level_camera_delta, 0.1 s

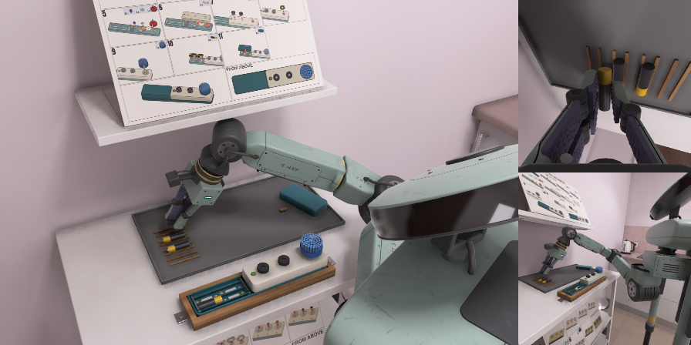R -172 689 849, -48 87 7, 40 29 -87, 13. Base. Camera 1611, 1 55 83, 100 -1 0

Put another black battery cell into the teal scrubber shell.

R535498460491498501496 B500500500
